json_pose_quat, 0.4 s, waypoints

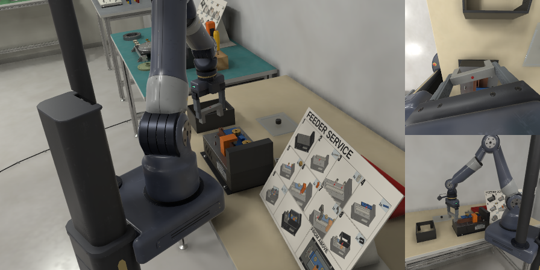R 404 225 999, 0 -1 -100, 100 -10 0, 91. Base. Camera -449 -792 1629, 54 69 -48, 75 -66 -10
{"arm": {"position": [0.404, 0.225, 0.999], "rotation": [0.003, 0.741, 0.672, -0.001], "gripper": 0.091}, "base": [0.000, 0.000, 0.000]}

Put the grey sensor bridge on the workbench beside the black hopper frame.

{"arm": {"position": [0.393, 0.340, 0.999], "rotation": [-0.001, 0.532, 0.847, 0.001], "gripper": 0.081}}
